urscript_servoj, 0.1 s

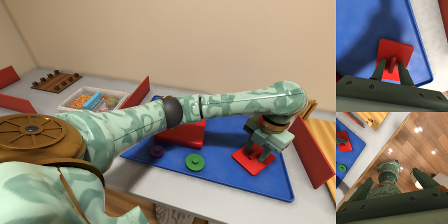R joints 138 40 -94 114 -95 119 -145, 383 -152 293, 0 0 -100, 0 -100 0, 110. L joints 72 22 -58 83 112 -134 94, 555 137 27, -1 -1 -100, -10 -100 1, 36. Torso joints 276. Base. Head 52 40. Camera 145 66 460, 48 60 -64, 78 -62 0
servoj([2.4097, 0.6993, -1.6415, 1.9939, -1.6666, 2.0815, -2.5353]) # right
rq_move(0) # right
servoj([1.2648, 0.3852, -1.0046, 1.4514, 1.9487, -2.3438, 1.6404]) # left
rq_move(171) # left
set_torso([0.276])
set_base([0.000, 0.000, 0.0000])
set_head([0.8995, 0.7003])

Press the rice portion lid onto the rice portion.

servoj([2.4106, 0.6971, -1.6428, 1.9889, -1.6671, 2.0833, -2.5393]) # right
servoj([1.2478, 0.3765, -0.9889, 1.4419, 1.9259, -2.3449, 1.6266]) # left
set_torso([0.275])
set_base([0.000, 0.000, -0.0003])
